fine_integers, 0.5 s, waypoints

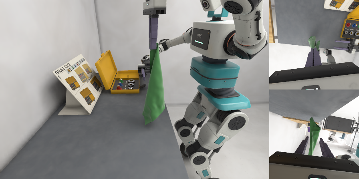R 423 7 167, 4 99 -12, -100 4 -2, 50. L 440 209 388, 0 0 -100, 18 -98 0, 2. Base. Camera 546 845 497, -3 -90 -43, -100 5 -3
42331,689,16683,-12758,12989,11082,5005,43977,20878,38812,31280,2912,69,195,0,0,0

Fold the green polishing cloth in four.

42553,1279,16694,-12177,13080,11132,5005,43983,20894,38808,31282,2920,73,3,0,1,0
